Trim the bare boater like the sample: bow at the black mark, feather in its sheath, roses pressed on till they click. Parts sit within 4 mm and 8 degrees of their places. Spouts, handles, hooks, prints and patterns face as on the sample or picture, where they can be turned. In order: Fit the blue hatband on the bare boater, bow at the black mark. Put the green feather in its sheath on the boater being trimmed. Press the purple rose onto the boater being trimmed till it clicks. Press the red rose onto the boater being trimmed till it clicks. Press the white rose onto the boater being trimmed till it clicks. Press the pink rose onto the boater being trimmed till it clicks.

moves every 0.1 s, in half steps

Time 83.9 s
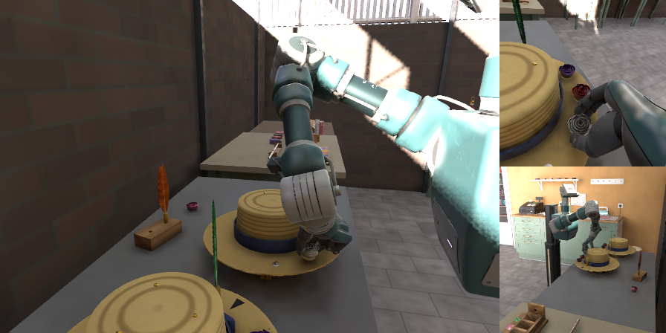C516 R532584393479590539585498553027t515525624i525566626m506567626r490543556l478541551e526494420

R500516498e491524507
R500516496t501520494e490532513
R500518498t501523494i497487497m499488496e491534511
R500518498t501525493i497486496m499486495e493524505
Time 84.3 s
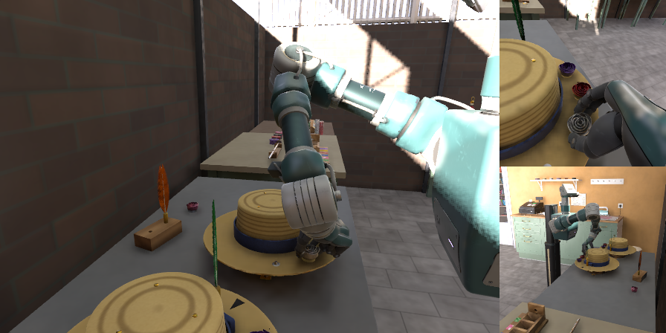C516 R532586393478589540585497553029t517524624i526568626m507568625r490543556l478541551e525498422

R500516498t501527492i496485496
R498508498
R498502498
R500496498500502500500
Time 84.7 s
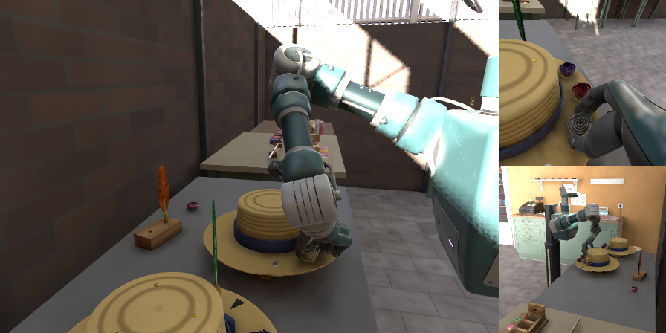C516 R532585393479589539585497553031t517523625i525569626m506569626r490543556l478541551e525498422

R500492498
hold
R500494496t502526493i498486496m500485495
Rt502529492i498485496m500484494
hold
Rt502522494i498489497m501487495
R500498496t501508499i499496499m500496499
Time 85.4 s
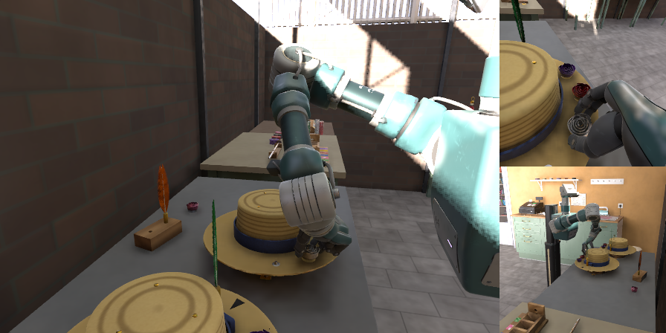C516 R532585393479589540585497552034t516521625i525569626m505570626r490543556l478541551e525498422

Rt500499500i500501500m500501500
Rt500499500i500501500m500501500
R500500498t500498500i500501500m500501500
Rt500498500i499502500m500501500
R502498498t500497500i499502500m500502500
R502486496t500494499i499508499m500507499r500499504l500500502
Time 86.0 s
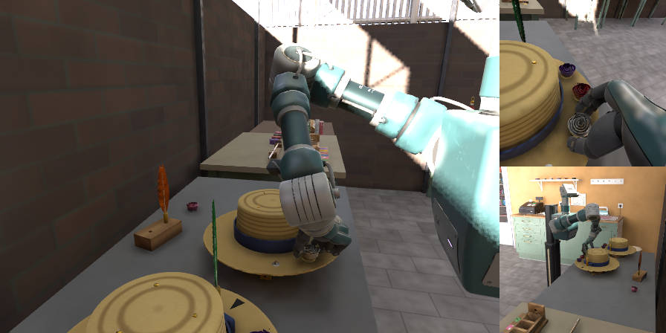C516 R532585393479589539585497552040t516518625i525572626m505574627r490543556l478541551e525498422

R502470496500498500500t499493499i499510499m501509498l500499503
R502444498m501506499r500498507l501498506
R500424500500496500500t500498500i500503500l500499503
R491420509498492502500r500501503
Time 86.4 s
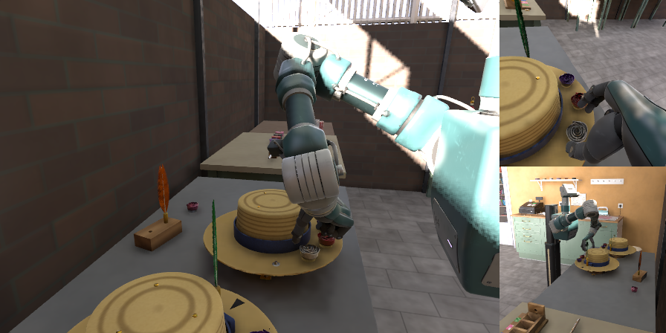C516 R532574393478590539584497554055t515512624i524582625m506582625r490541563l478540556e530491425

R477426519498488502500r500500502l500500502e551442524
R457440541495482505500t500501500r500500502e568426522
R438452559493476507500r500499502e574440535
R427464572491474509500l501500502e567478559
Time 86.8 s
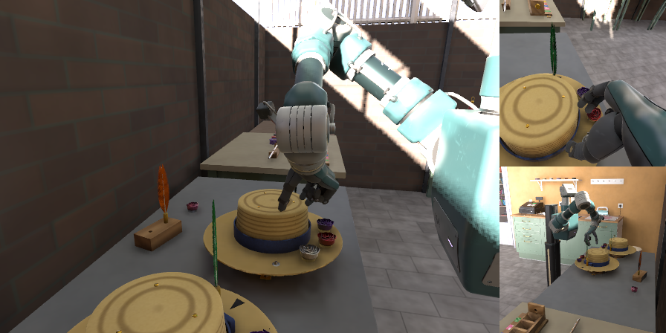C516 R523561401471590531577503564054t515512624i524582626m506582625r490541565l478540558e543478431

R422476577491472509500e556508571
R422486579491472509500e548522570
R422494579493472509500e544528566
R424502579495472507500e539532557
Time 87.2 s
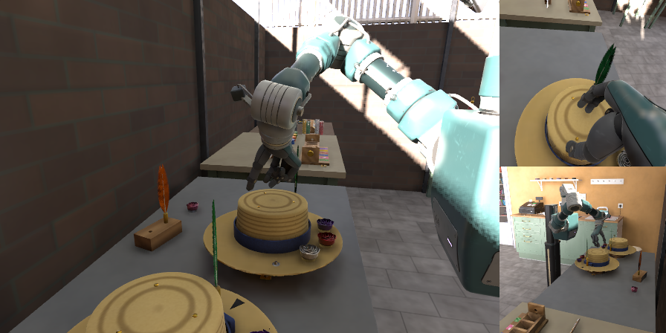C516 R506557418461590517562512578054t515512624i524582626m506582625r490541566l479540559e554481446

R427508584496474503500e531544556
R431518586498474500500e522548549
R435528589502474498500
R439536585506472497500
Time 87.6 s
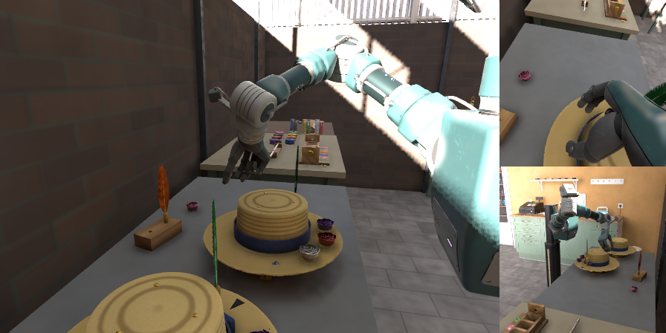C516 R491561436459591507546514588054t515512624i524582626m506582625r490541566l479540559e560489456

R441542585509474495500e503550529
R443544586509474493500e500558530
R445544588509474493500e501554526
R445544588507472495500e500548520
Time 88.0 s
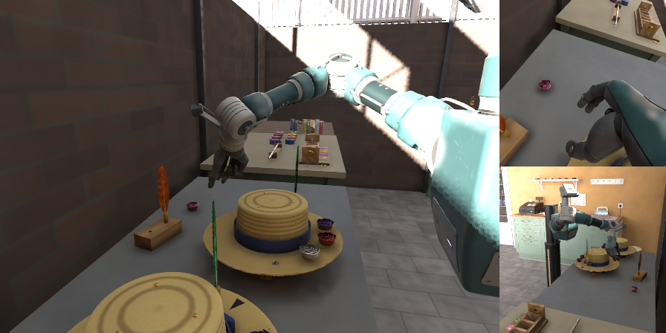C516 R478569454462593504528508596054t515512624i524582626m506582625r490541566l479540559e560499462

R443544586507472495500e496546516
R443542586507472495500e492556515
R443542586505472495500
R445546586505472495500
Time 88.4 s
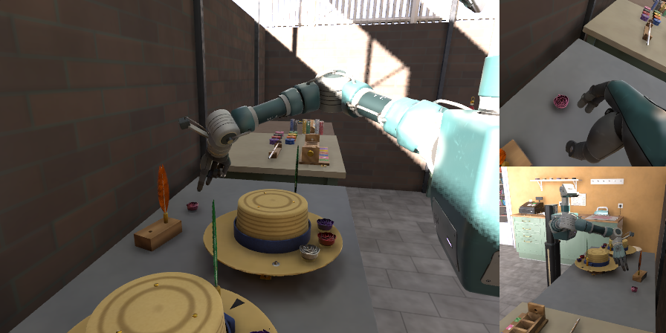C516 R466578473467594499508504600054t515512624i524582626m506582625r490541566l479540559e559509465

R444544582506472497500
R453542569506472497500
R463540552504476497500
R478532532502482498500
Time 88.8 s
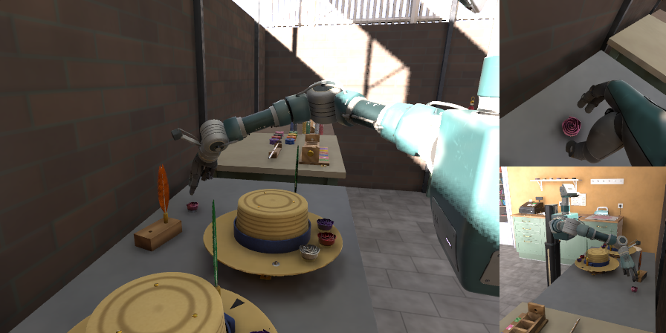C516 R456587488471596496488501599054t515512624i524582626m506582625r490541566l479540559e554517463

R488524515502488500500
hold
R500504496
hold
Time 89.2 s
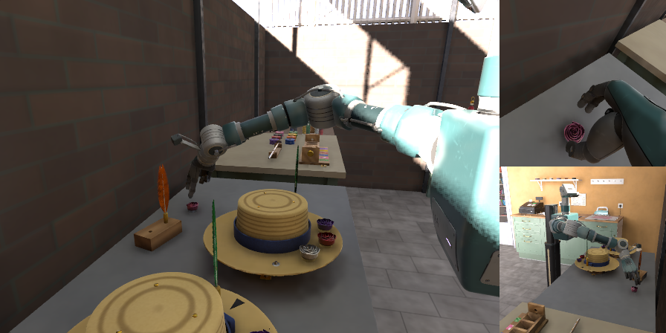C516 R454590491471596495483500598054t515512624i524582626m506582625r490541566l479540559e553519463

hold
hold
hold
R502510498t500501500i499499500m500499500
R504522499t500506500i499497500m500497500r500500499l500500499
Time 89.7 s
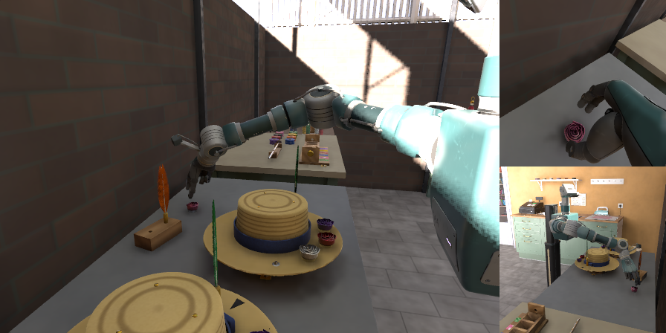C516 R454591491471596495483500598054t515512624i524581626m506581625r490541566l479540559e553519463

R506534499t500502500i500498500r500499500l500499500
R504538499500500502500t500503500i500498500
R502534496t499500500r500500501l500500501
R502526496
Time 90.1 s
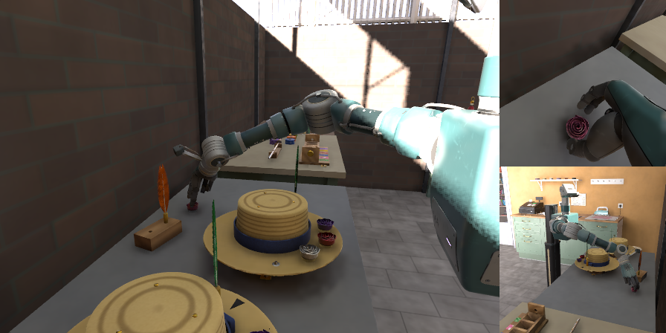C516 R455599491471595495483500598048t515516624i524579626m506579625r490540566l479539559e552523463

R500518498t500499500
R502516498t500502500i500497500m500497500
R502510496t500508500i500491500m500491500
R502504496t500512500i500488500m500488500
